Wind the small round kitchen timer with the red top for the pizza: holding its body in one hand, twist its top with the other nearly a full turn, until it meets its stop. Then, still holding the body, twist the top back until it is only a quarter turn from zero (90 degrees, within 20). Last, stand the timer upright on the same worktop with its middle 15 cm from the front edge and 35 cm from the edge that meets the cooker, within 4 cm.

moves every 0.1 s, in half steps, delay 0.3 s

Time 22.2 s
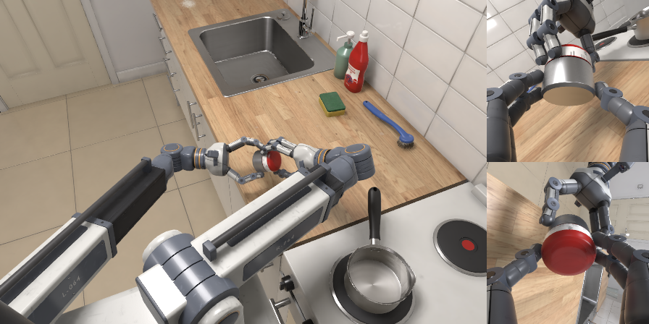C549 R514682408428550548462414533054t500464645i512534646m488535646e538649363 L504686413599497490493556418056t500538645i512465647m488464647e436680397

R499494518502498495500 L474498500t500518500i500480500m500481500
R498492533501496487500 L453500502t500518501i500477500m500478500
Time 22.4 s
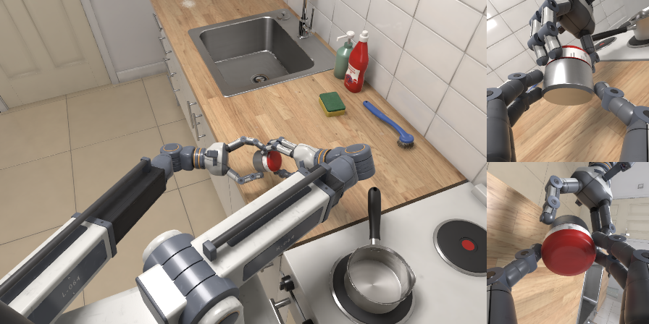C549 R514683408428550548462414533054t500464645i512534646m488535646e538649363 L504686413599497490493556418059t500540645i512464647m488463647e435680397

R498490544502496478500 L435500505t500514500
R496488549501494470500 L414500507i500492499
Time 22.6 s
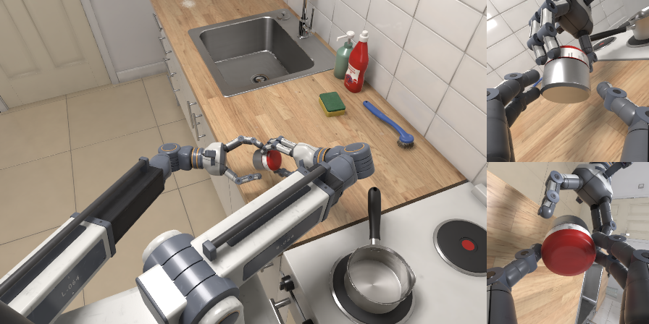C549 R514682409428550548461414533054t500464645i512534646m488535646e538649364 L503686414599497490493556418067t500543645i512460647m488459647e434680397

R496490549498492464500 L408500507
R497492551498490462500 L414500507t500502500
